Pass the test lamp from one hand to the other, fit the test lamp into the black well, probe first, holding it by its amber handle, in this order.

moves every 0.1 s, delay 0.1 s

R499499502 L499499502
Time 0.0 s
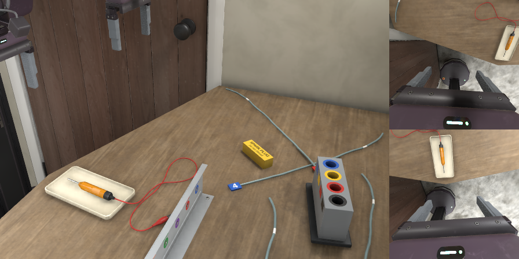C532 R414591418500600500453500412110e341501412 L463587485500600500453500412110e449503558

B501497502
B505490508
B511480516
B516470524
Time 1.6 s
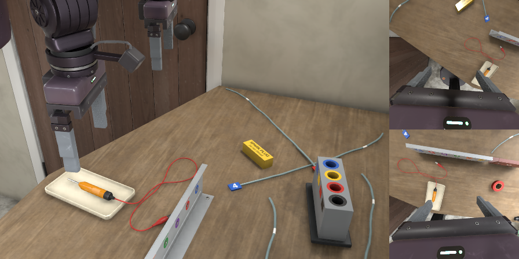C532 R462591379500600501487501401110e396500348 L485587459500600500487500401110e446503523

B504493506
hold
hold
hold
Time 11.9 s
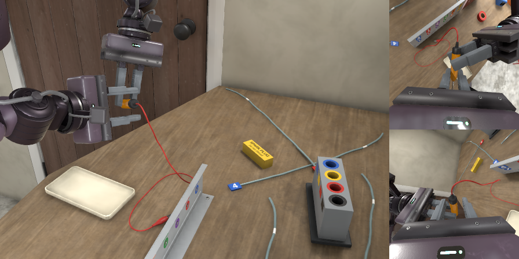C532 R474593418562530572509589456040e363567332 L467597423486588454410470469017e454524526

R498499501
hold
hold
hold
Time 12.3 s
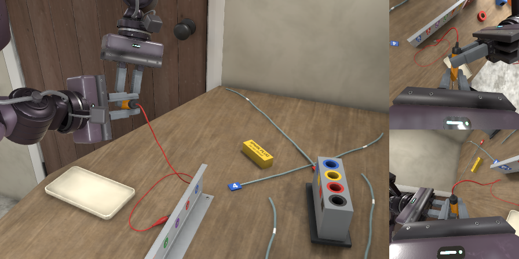C532 R473593418562530572509589456016e363566332 L467598423486588454410470469017e454524526

hold
R499500501500500500500 L499499501500501500523
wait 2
R498499501
hold
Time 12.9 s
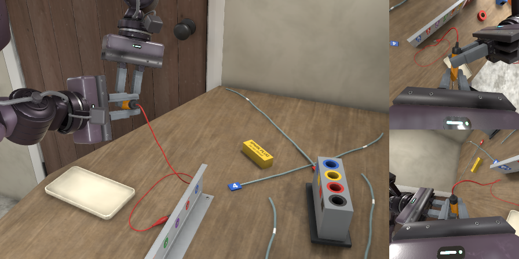C532 R473593418562530572509589456016e363567332 L467598422486588454410470470029e454524526

L499499502
hold
L500493505
L502482510
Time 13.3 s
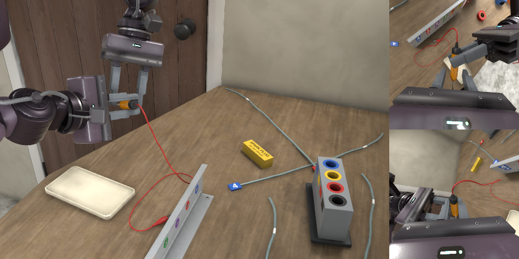C532 R473593418562530573509589456016e363567332 L467597423486588454410470470040e453524526

R506499499497501499500 L503473515
R518500495493501497500 L503469518
R532500489490502495500 L503472516
R542500486487502495500 L503479512e494487507
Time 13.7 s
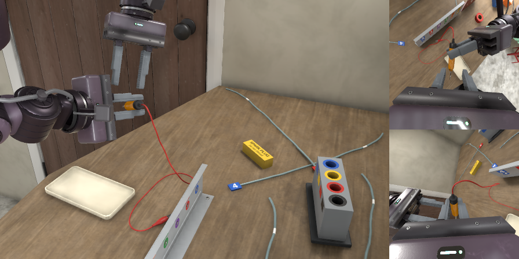C532 R479593416564533570511586450016e369572334 L469585429486588454410470470040e451519532

R548501484485503494500 L502487507e496491504
R550500483484503494500
R549500483484503494500 L498499502
R549499483484503494500
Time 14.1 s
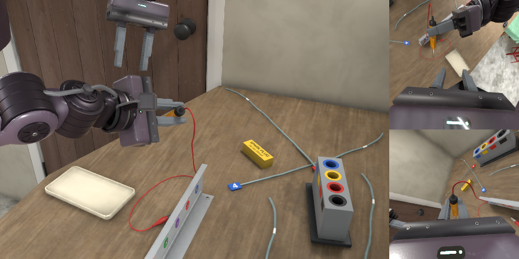C532 R501594409570541559516571431016e386578339 L470581431486588454410470470040e450516533

R550500483484503493500
R550500483484503493500
R550500483484504494500 L499499501
R550500482484504493500e537490518
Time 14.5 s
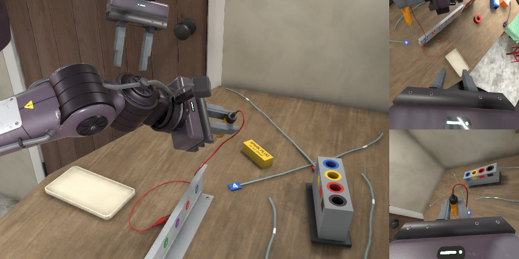C532 R524595401576547546519551416016e403577347 L470581431486588454410470470040e450516534

R550501482484503493500
R549502482483503493500
R546503483483504493500
R543503484483504492500
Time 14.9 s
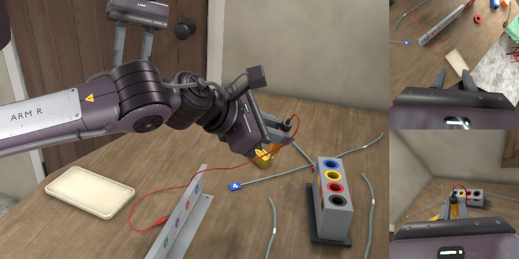C532 R547596393582548531520526405016e418572355 L470581431486588454410470470040e450516533

R538504485484504493500
R532504487486504494500
R525504490490503495500
R519504492495501497500
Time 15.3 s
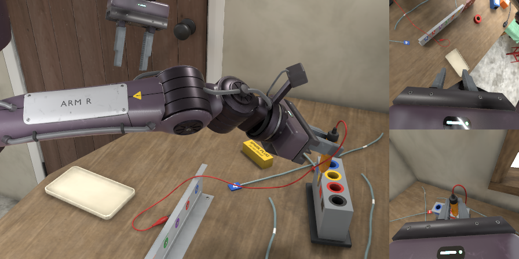C532 R564598387588545516517502401016e427568365 L470581431486588454410470470040e450516534

R511503495
R503501498
hold
hold
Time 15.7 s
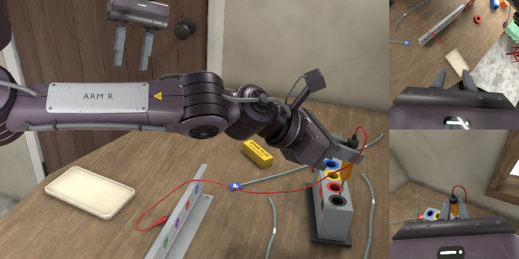C532 R568599385588545515517499401016e430566368 L470581431486588454410470470040e450516534

hold
hold
hold
hold
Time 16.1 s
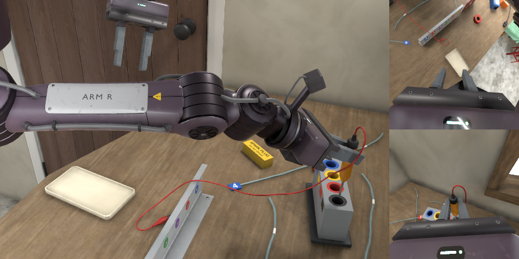C532 R568599385588544515516500401016e430566368 L470581431486588454410470470040e450516534

hold
hold
hold
hold
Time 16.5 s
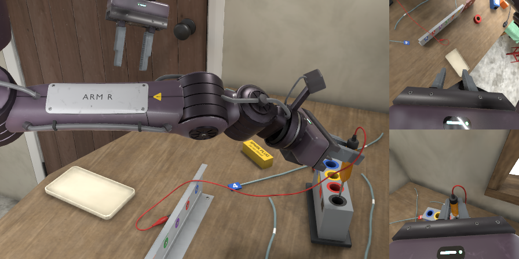C532 R568599385588544515516500401016e430566368 L470581431486588454410470470040e450516534

hold
hold
R497506501
R497513501
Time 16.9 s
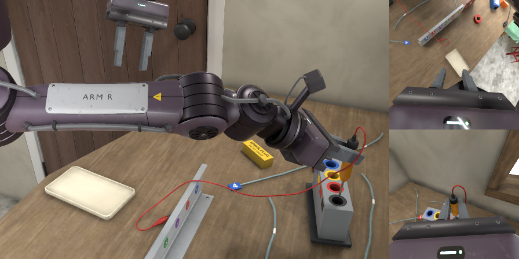C532 R568599385588544515516500401016e430567368 L470581431486588454410470470040e450516534

R497518501
R498518501
R498520500
R497520500
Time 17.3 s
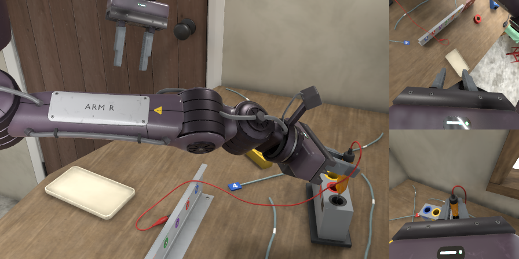C532 R568608385588545515517500401016e430569371 L470581431486588454410470470040e450516534

R497518501
R498516502
R498514501
R497511501
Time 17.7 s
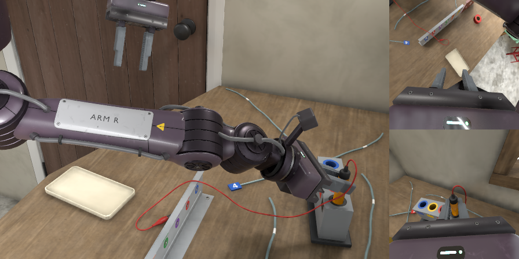C532 R568617385588544515517500401016e431571375 L470581431486588454410470470040e450516534

R497507501
R497505501
hold
hold
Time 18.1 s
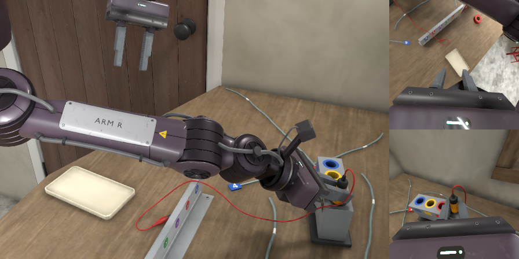C532 R568620385588544515517500401016e432572377 L470581431486588454410470470040e450516534

hold
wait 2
R497500501500501500529
hold
hold
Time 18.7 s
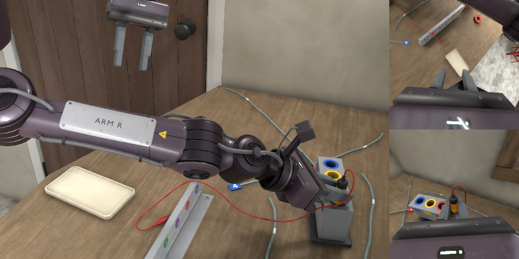C532 R568620385589544514516500401016e432572377 L470581431486588454410470470040e450516534

hold
hold
hold
R493495500
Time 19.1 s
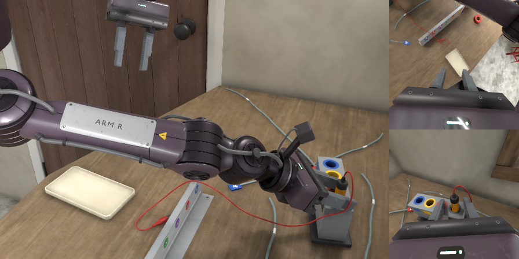C532 R568621385589544514516500401045e432572377 L470581431486588454410470470040e450516534

R486492499
R478489497e483506471
R471485496e477505466
R466483496
